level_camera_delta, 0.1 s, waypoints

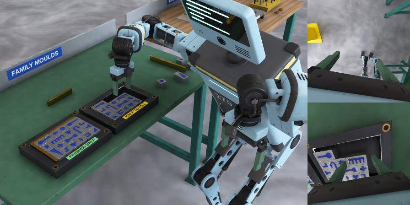R -143 916 1415, -5 100 -6, 60 8 80, 75. L 243 722 781, 0 100 0, -60 0 80, 110. Base. Camera 997, 0 57 82, 100 0 0

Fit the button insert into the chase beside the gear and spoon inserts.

R500495540505490496473 L500500500 B500500500
